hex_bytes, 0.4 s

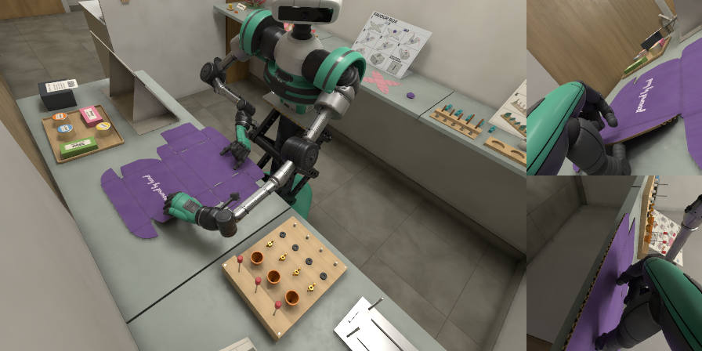R -53 744 762, -61 63 -48, 61 -1 -80, 54, tips 10 -1 125, 11 93 126, 6 43 73, -9 40 65, -21 39 58. L -210 727 506, -56 79 27, 71 62 -35, 16, tips 16 -17 107, 19 -53 108, 6 -43 74, -10 -40 66, -21 -39 59. Base. Camera 1574, 8 73 68, 99 -11 0

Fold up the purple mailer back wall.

80080080080080080063280080080080080080080080080080080080080080080080E7F07DD8167E184FFFF81A6F67A88288C47878028017C78018017CA80C7F97DB800800800
